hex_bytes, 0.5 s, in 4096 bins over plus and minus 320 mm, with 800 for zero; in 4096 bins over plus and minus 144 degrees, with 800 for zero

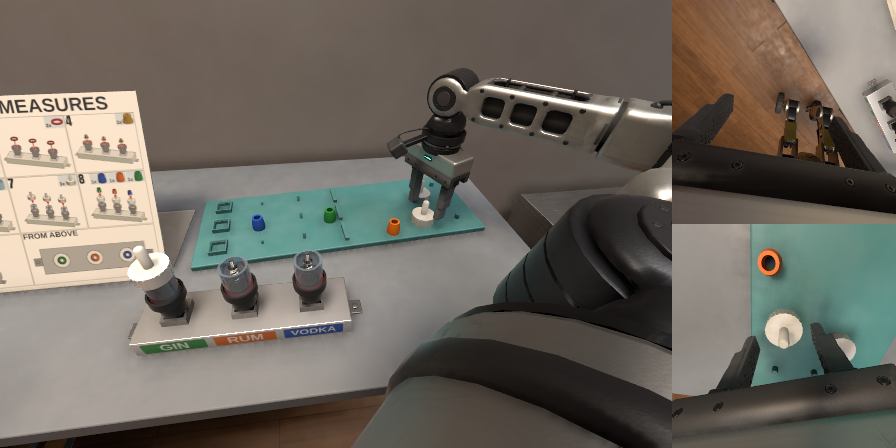R 179 349 468, 0 100 0, -51 0 86, 60. L -473 105 10, 0 100 0, 68 0 74, 110. Base. Head -47 41. Camera 1284, 0 65 76, 100 0 0

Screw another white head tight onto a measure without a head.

804802895800800800752800800800800800800000800800800800800
